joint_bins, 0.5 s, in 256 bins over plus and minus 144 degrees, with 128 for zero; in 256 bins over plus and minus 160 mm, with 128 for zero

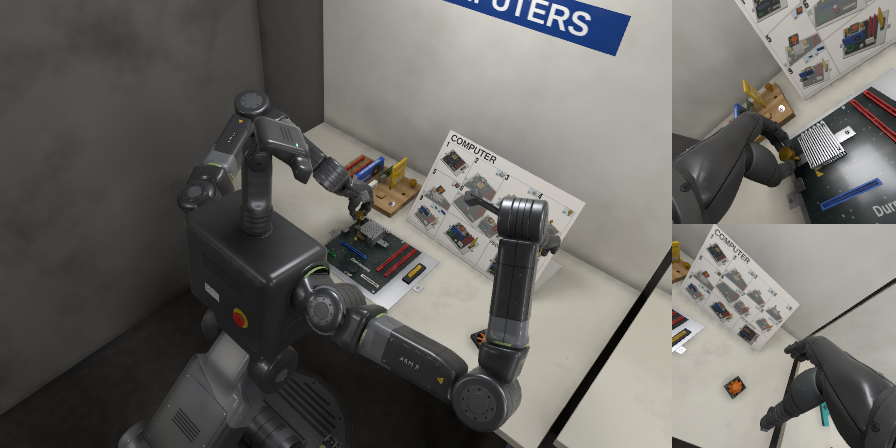R joints 150 86 -87 107 97 -107 22, 341 -444 334, 0 0 -100, 100 0 0, 96, tips 15 -12 123, 21 106 124, 4 106 125, -13 107 122, -28 104 102. L joints 112 29 -101 125 61 -85 100, 438 52 79, 0 0 -100, -100 -1 0, 18, tips 15 -32 124, 23 -64 125, 6 -65 124, -10 -43 56, -22 -42 51. Torso joints 204. Base. Camera -424 -666 1110, 53 49 -69, 69 -72 1

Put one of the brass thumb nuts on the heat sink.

128 128 128 128 128 128 128 255 128 128 128 128 128 128 128 128 128 128 128 128 128 128 128 127 128 128 128 127 128 128 7 128 128 128 128 128 128 128 128 128 128 128 128 128 128 128 128 128 128 128
